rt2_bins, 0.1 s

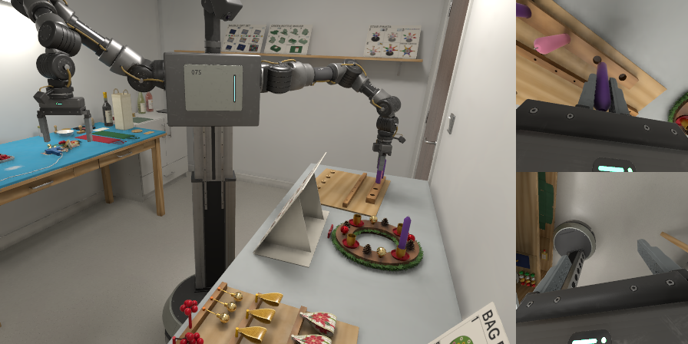R 343 -452 375, 0 0 -100, 0 -100 0, 110. L 64 773 149, 0 1 -100, 96 -27 0, 20. Base. Camera 1397 -43 645, -92 16 -35, 16 99 3

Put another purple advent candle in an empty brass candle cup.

0 128 128 128 128 128 128 0 143 124 135 128 128 131 255 128 128 128
